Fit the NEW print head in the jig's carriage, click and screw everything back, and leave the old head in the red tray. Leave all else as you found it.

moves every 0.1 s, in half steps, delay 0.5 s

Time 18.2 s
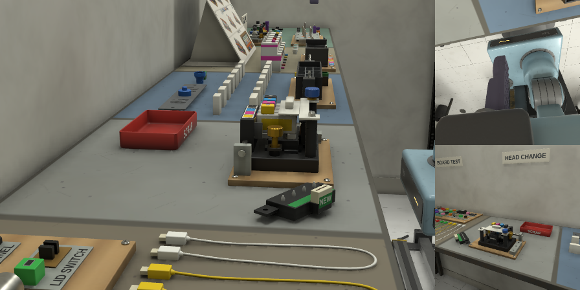C516 R550517561500600500514500599072e631456566

hold
B500503500
B500510500
B500519500
B500529500
B500539500
B500547500
B500553500
B500559501
B500562501
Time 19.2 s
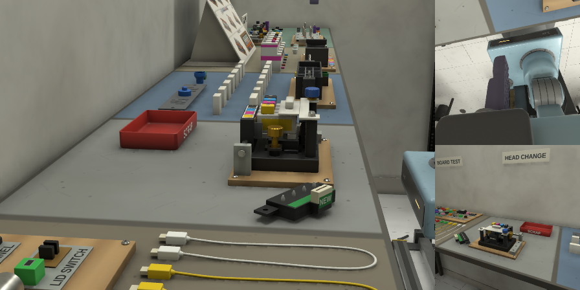C516 R549517556500600500514500599072e631456562

B500564500
B501566500
B501565500
B500563500
B500560500
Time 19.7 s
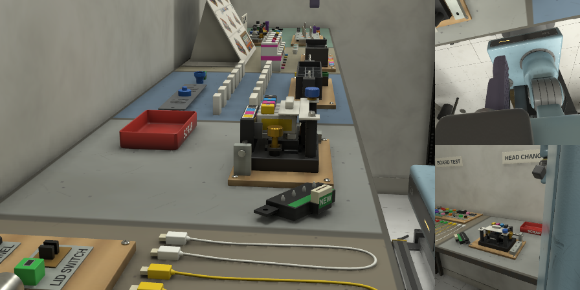C516 R545517528500600500514500599072e627456536

B500555501
B500549501
B500541500
B500533500
B500524500
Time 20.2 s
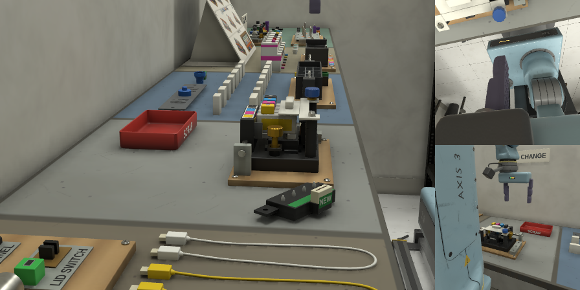C516 R540517493500600500514500599072e621456501

B500515500
hold
hold
hold
hold
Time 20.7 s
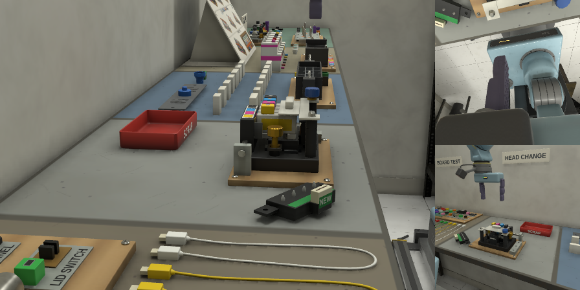C516 R537517470500600500514500599072e618456476

hold
R501502504500502500460
R503510524500512500460
R507522550500522500460
R510536577500534500465
R512550591500542500500
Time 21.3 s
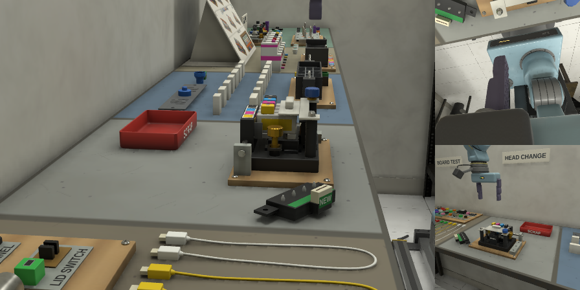C516 R536517468500600500514500599072e617456473

R509568578500536500500
R506578548500524500500
R503576524
R501560507
R500534500
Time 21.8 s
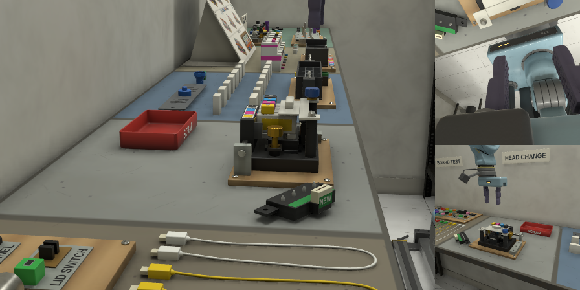C516 R538523480500600500533500594028e617456474

R501510499
R501500499
hold
R499504499
R500522500
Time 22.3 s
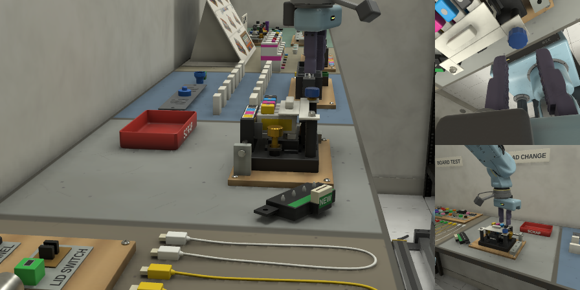C516 R539541490500600500547500588027e612456476

R499538501
R500532503
R501516501
R501504501
hold
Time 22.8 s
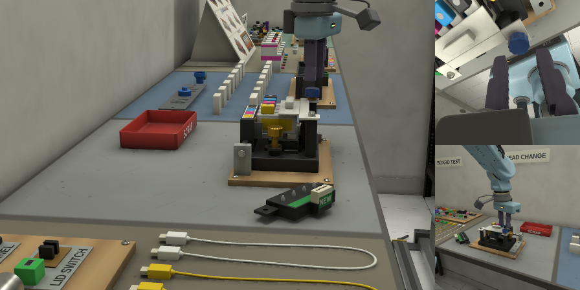C516 R539542490500600500547500588027e611456476

R501500501500502500473
hold
R500500500500500500500
hold
R500500500
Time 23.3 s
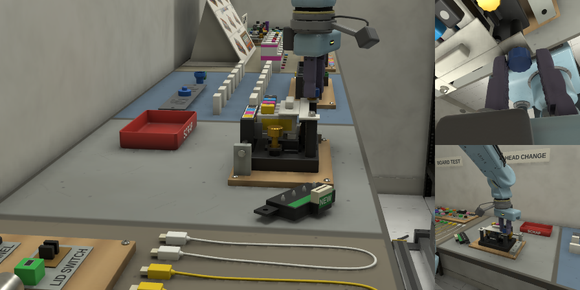C516 R539549490500600500547500588027e608457477

hold
hold
hold
R503500500500458500500
R507500499500418500500
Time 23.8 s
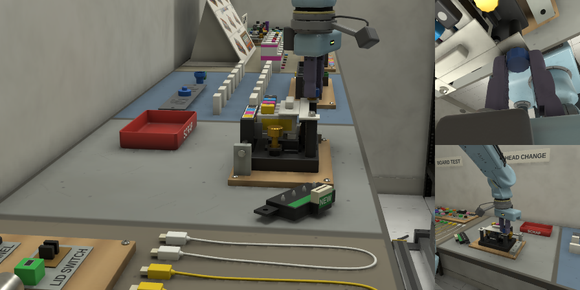C516 R539549490500600500547500588020e608457477

R508500500500404500500
R508498503500402500500
R507498505500402500500
R507500505500402500500
R505500506500404500500
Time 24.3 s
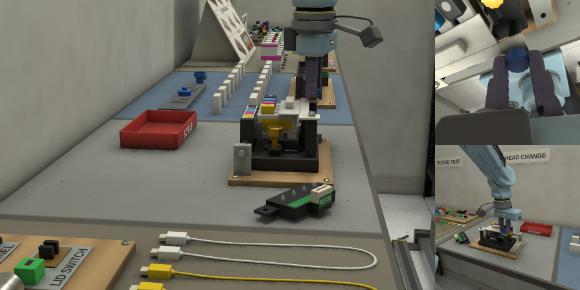C516 R539549490500600500528500596020e609456477

R504498507500404500500
R502498509500404500500
R501500510500404500500
R499500511500402500500
R498500510500404500500
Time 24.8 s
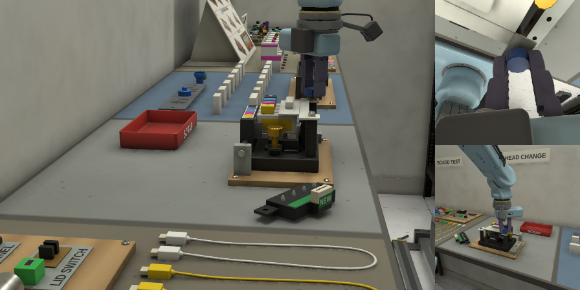C516 R542549491500600500441500581020e610456477

R495500510500402500500
R494500508500402500500
R495500507500426500510
R501500501500500500507
R506500497500566500500
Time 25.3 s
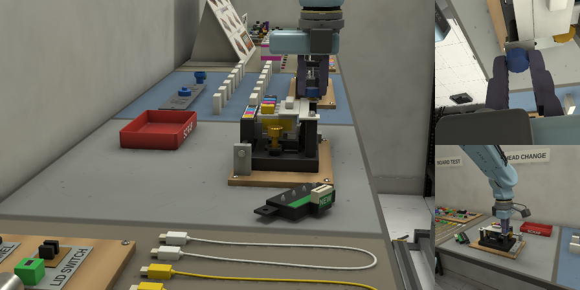C516 R542549493500600500400500504020e611456477

R507500493500592500500
R505500490500596500500
R502500487500594500500
R499500487500594500500
R496500490500592500500
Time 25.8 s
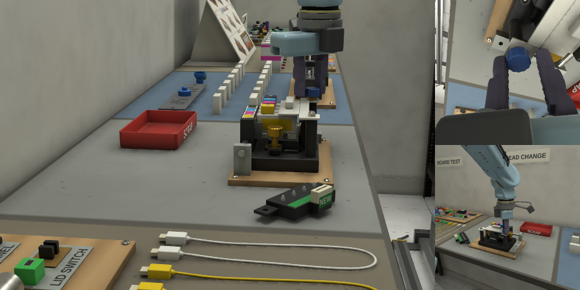C516 R542549495500600500408500461027e610456477

R495500491500592500500
R495500491500594500500
R493500493500594500500
R492500494500594500500
R490500495500594500500
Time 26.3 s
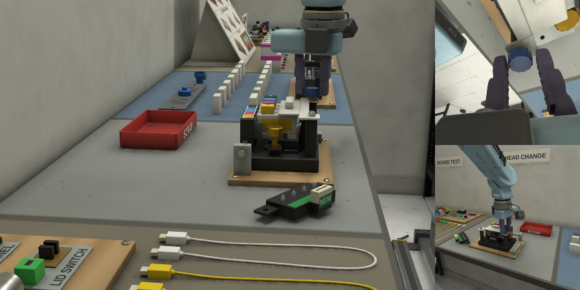C516 R543548492500600500412500547027e612456476

R489500497500596500500
R489500499500596500500
R489500502500598500500
R490500504500598500500
R488500505500600500500
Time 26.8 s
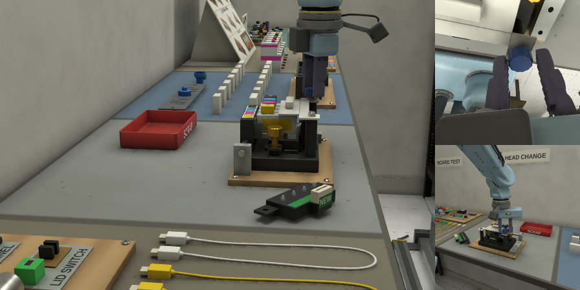C516 R541548490500600500489500599027e610456476

R490500507499600501500
R492500510499600501500
R495500510500602500500
R497500511499604499500
R499500511500602500500
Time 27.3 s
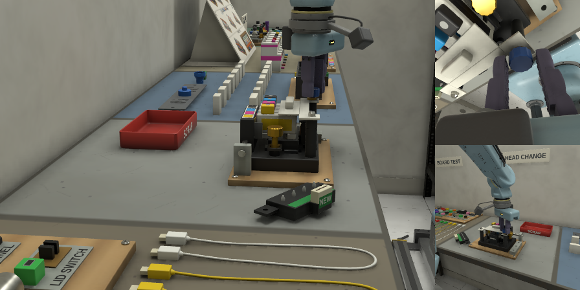C516 R538548490500600500566500575027e608457477

R501500513500602500500
R502500511500602500500
R504500510500602500500
R508500509500602500500
R510500508500600500500
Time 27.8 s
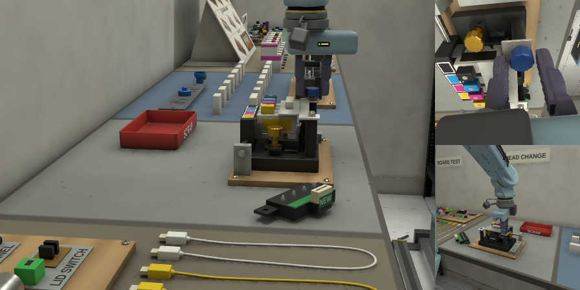C516 R536548493500600500599500490027e606457478

R510500505500600500500
R510500502500598500500
R507500499500560500485
R500500497499480501500
R493500495499420501500
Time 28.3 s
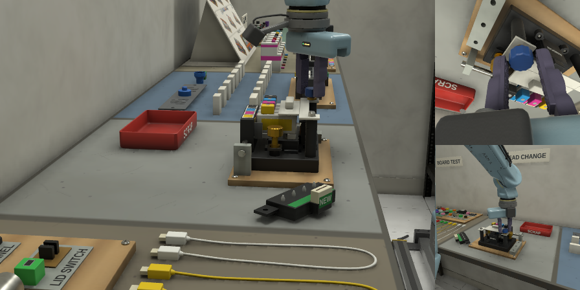C516 R538548496500600500539500408027e606457478

R492500494501400501500
R492500494501396501500
R493500493500398500500
R495500494500398500500
R496500493500398500500
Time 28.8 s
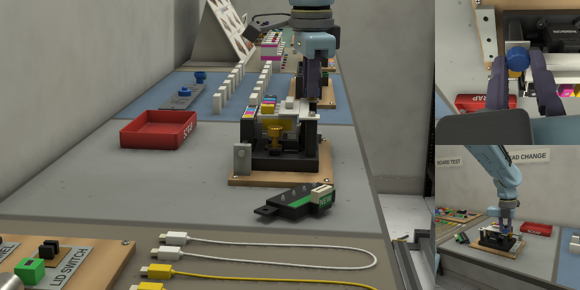C516 R539548495500600500515500401021e607457477

R498500491500396500500
R500500492500398500500
R502500493500398500500
R502500493501398499500
R503500494501400499500
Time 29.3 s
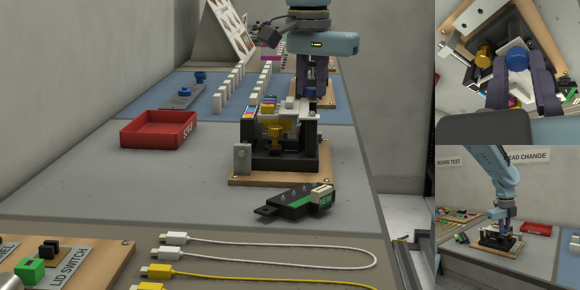C516 R537548493500600500590500456020e606457477

R504500496500402500500
R506500497501402501500
R506500497501402501500
R507500499500402500500
R507500502500402500500
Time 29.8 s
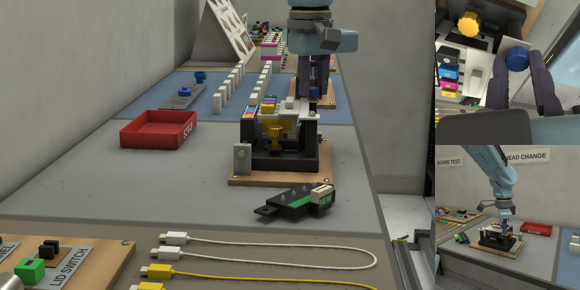C516 R538548491500600500588500548020e607457477

R506500503500402500500
R506500503500404500500
R505500506500402500500
R504500507499404501500
R503500506499406501500
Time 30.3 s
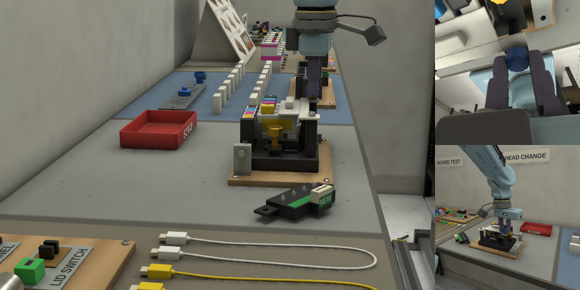C516 R540548490500600500515500599020e609456477

R501500507500406500500
R501500507500406500500
R500500508500406500500
R497500508499404501500
R497500508499404501500
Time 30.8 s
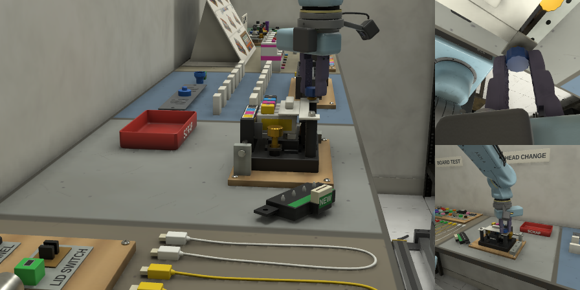C516 R542548492500600500425500566020e611456477

R494500508500402500500
R494500508500404500500
R496500504500434500500
R499500501500476500500
hold
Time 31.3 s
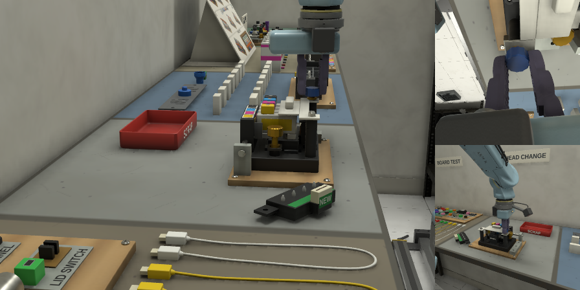C516 R542548494500600500401500483020e610456477

hold
R503500497500540500510
R509500495500582500507
R509500492500594500500
R505500490500594500500
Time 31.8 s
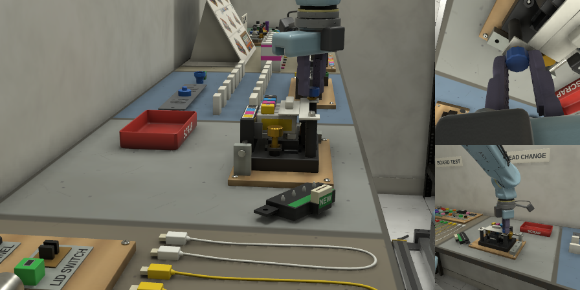C516 R541548495500600500420500440020e610456477

R502500490500594500500
R501500489500592500500
R498500489500594500500
R496500490500594500500
R495500491500592500500
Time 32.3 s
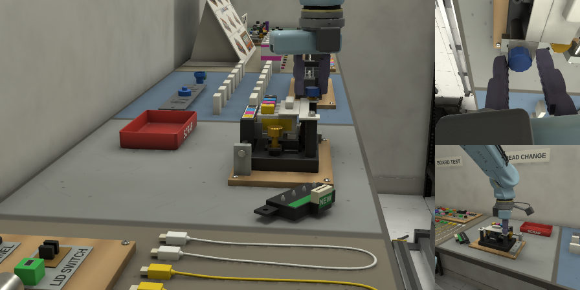C516 R543548494500600500400500492027e611456477

R492500491500594500500
R489500494500594500500
R490500495500594500500
R489500497500596500500
R489500499500596500500
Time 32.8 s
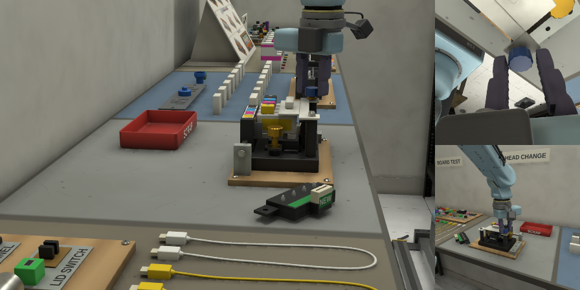C516 R542548491500600500430500572027e612456476

R489500502500598500500
R490500504500596500500
R490500504499598499500
R490500507499600499500
R491500508500602500500
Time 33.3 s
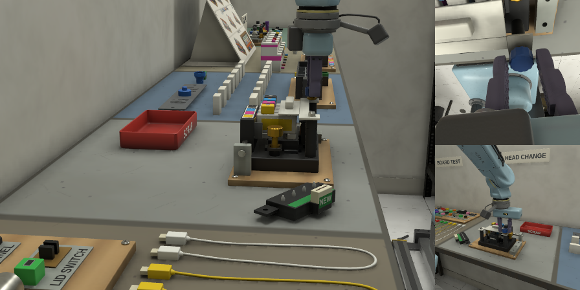C516 R540548489500600500513500599027e610456476

R495500510500602500500
R497500511500602500500
R498500513500602500500
R499500511500602500500
R504500510500602500500
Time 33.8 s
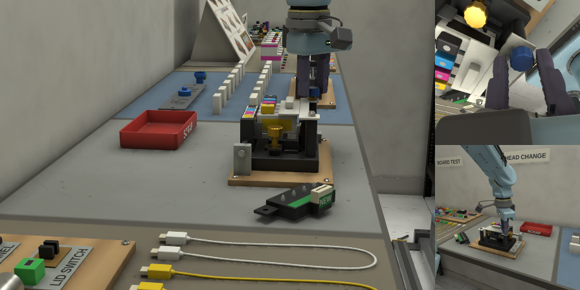C516 R537548491500600500587500549027e607457477

R505500512500602500500
R507500510500602500500
R508500509500600500500
R510500505500600500500
R510500502500598500500
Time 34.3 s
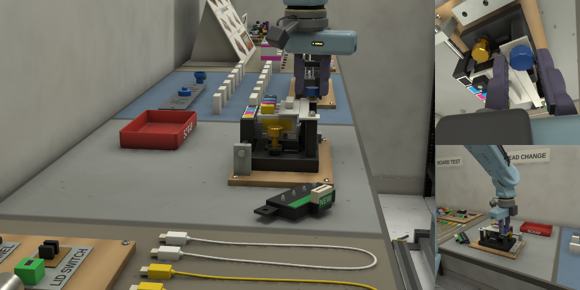C516 R536548494500600500590500457027e606457477

R507500499501572501485
R502500496501498501500
R495500494500430500500
R492500494499402499500
R492500494500398500500
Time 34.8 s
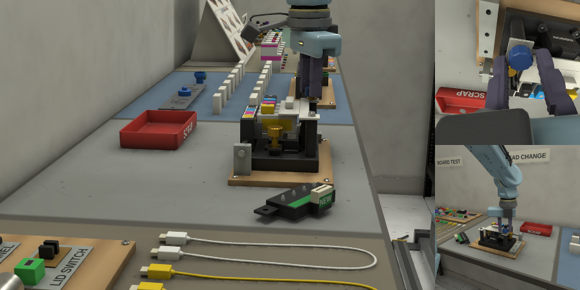C516 R538548496500600500517500401027e606457477

R493500493500398500500
R495500491500398500500
R496500493500398500490
R498500491500396500500
R500500492500398500500
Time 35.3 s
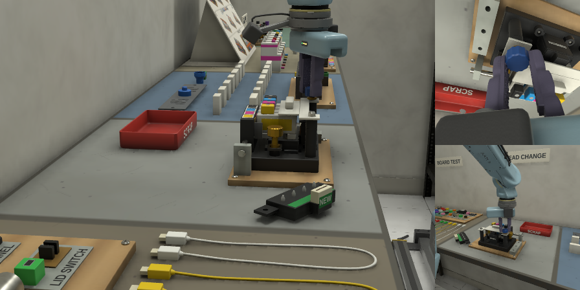C516 R538548495500600500547500412020e607457477

R500500492500398500500
R502500493500398500500
R503500494500398500500
R503500494500400500500
R504500496500398500500
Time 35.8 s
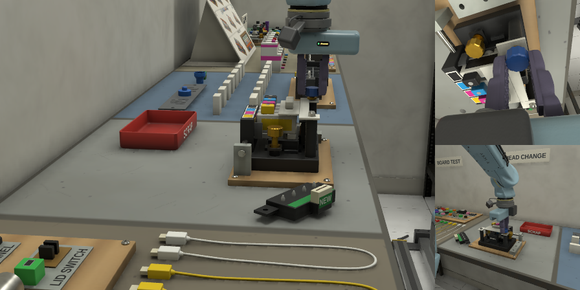C516 R537548492500600500599500489020e607457477

R506500497500400500500
R507500499500402500500
R506500500500402500500
R507500502500402500500
R506500503500402500500
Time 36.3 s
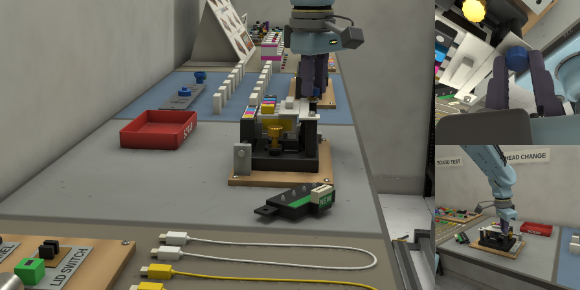C516 R539548490500600500567500574020e608457477

R506500503500402500500
R504500504500404500500
R503500506500404500500
R501500507500404500500
R501500507500406500500
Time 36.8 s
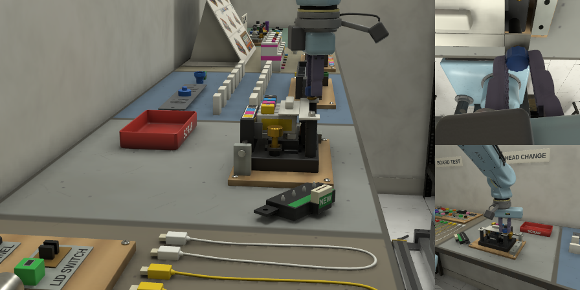C516 R541548491500600500481500598020e610456477

R498500507500406500500
R498500507500404500500
R497500508500402500500
R495500507500402500500
R494500505499404501500
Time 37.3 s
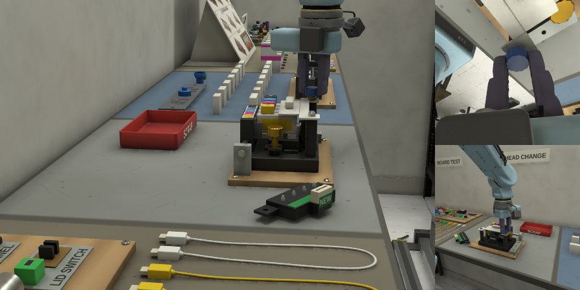C516 R542548492500600500411500546020e611456477

R496500504499432501500
R497500500500472500500
hold
hold
R504500496499542501510
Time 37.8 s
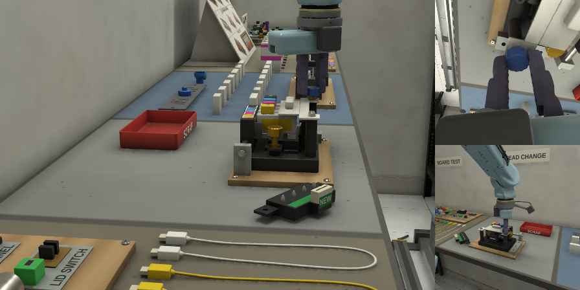C516 R542548495500600500409500458020e610456477

R509500495499582501507
R509500492500598500500
R505500490500596500500
R503500489500594500500
R501500489500594500500
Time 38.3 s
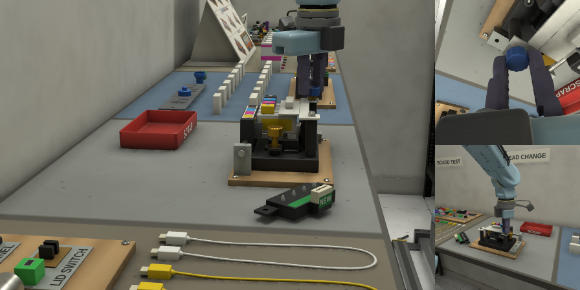C516 R541548495500600500418500442020e610456477

R498500489500594500500
R496500490500594500500
R495500491500592500500
R490500492500592500500
R489500494500594500500
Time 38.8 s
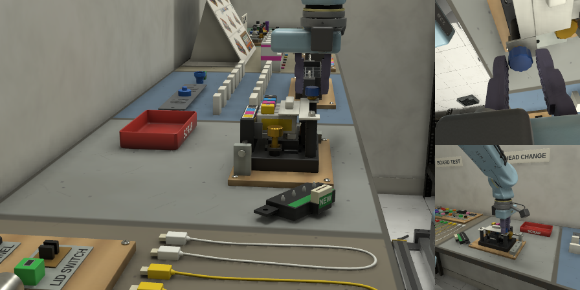C516 R543548492500600500404500527027e612456476

R490502495499594499500
R490502498499594499500
R489500499500596500500
R489498499500598500500
R489500502500598500500
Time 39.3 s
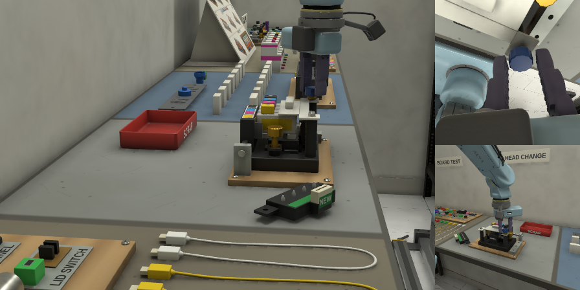C516 R541548490500600500460500592027e611456476

R490500507500598500500
R491500508500600500500
R493500507500600500500
R494500508500602500500
R497500511500602500500
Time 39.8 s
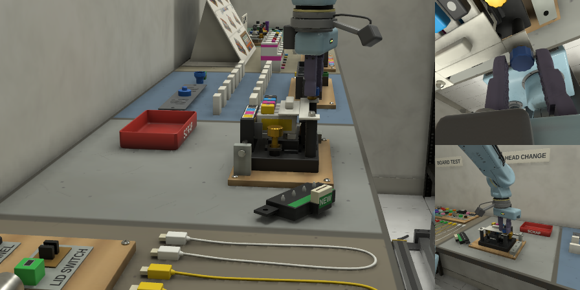C516 R538548489500600500547500588027e609456477

R498500513500600500500
R501500513499602501500
R502500511499602501500
R504500510500602500500
R507500510500602500500
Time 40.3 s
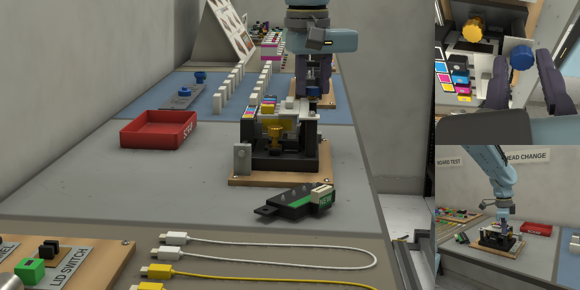C516 R536548492500600500599500513027e606457477

R510500508500602500500
R510500505500600500500
R510500502500598500500
R508500500499574501485
R500500497499500501500
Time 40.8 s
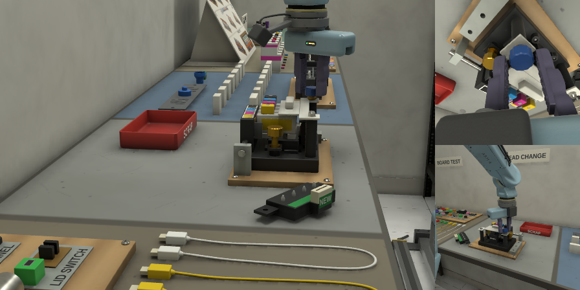C516 R537548495500600500567500426027e606457477

R493500495500430500500
R492500494500400500500
R492500494500396500500
R493500493500398500500
R495500491500398500500
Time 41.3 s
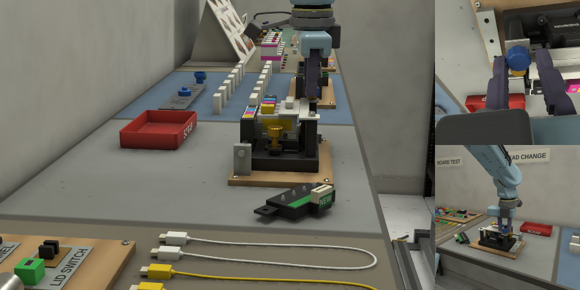C516 R539548495500600500503500400021e608457477

R496500493500400500500
R498500491500398500500
R500500492501398501500
R500500492501398501500
R502500493500398500500
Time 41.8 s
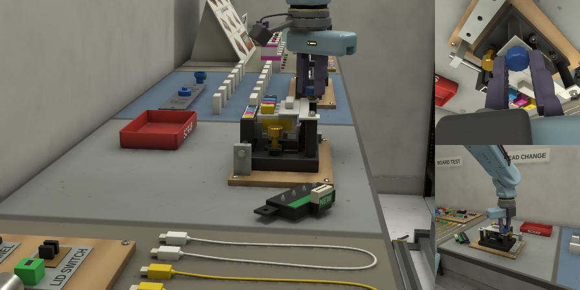C516 R537548494500600500577500436020e607457477

R505500493500398500500
R505500493501398501500
R504500496501400501500
R506500497500402500500
R507500499500402500500
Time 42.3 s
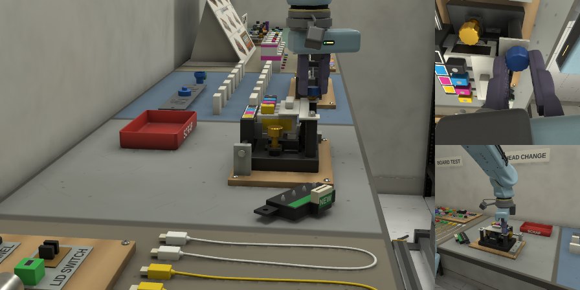C516 R537548491500600500596500527020e607457477

R506500500500402500500
R506500500500402500500
R506500503500402500500
R506500503499402501500
R504500504499404501500
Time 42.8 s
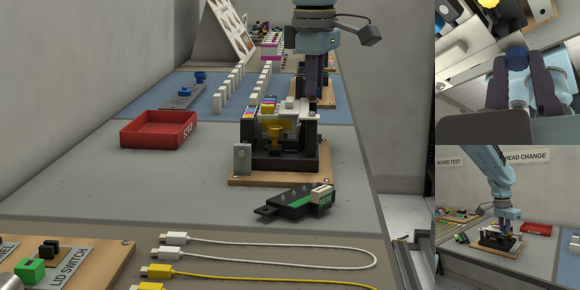C516 R540548490500600500535500594020e609456477

R503500506500406500500
R501500507500406500500
R501500507500406500500
R498500507500406500500
R498500507499404501500
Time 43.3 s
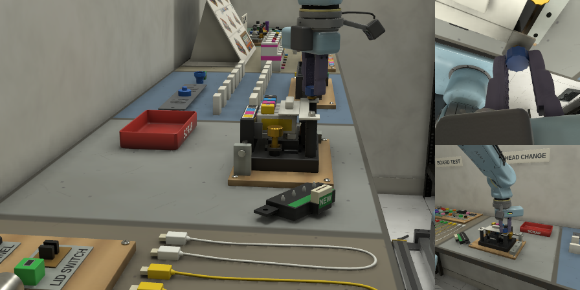C516 R542548491500600500447500585020e611456476

R495500507499402501500
R495500507500402500500
R494500505500404500510
R499500501500460500507
R504500496500540500500
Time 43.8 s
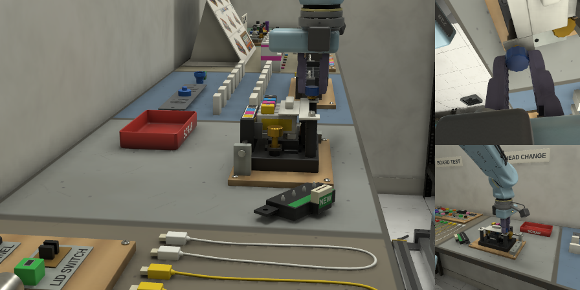C516 R542548493500600500401500513020e611456477

R507500493499584501500
R506500492499594501500
R503500492500594500500
R499500490500594500500
R496500490500592500485
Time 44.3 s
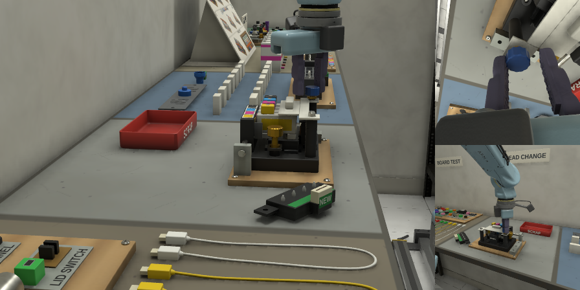C516 R542548495500600501411501453028e610456477

R496500496500544500500
R497500503500470500500
R500498508500422500500
R498498510500404500500
R498498510500402500500
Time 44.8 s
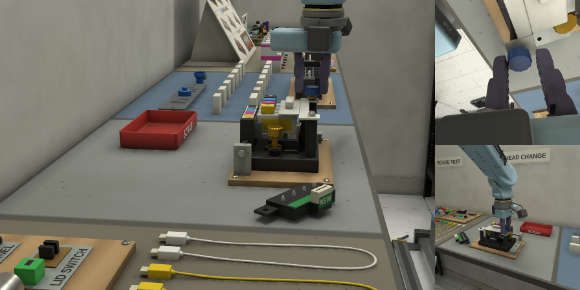C516 R543548492500600500408500538027e612456476

R495496510500402500500
R494496508500402500500
R494498505500428500500
R497500503501468501500
R499500501501492501500
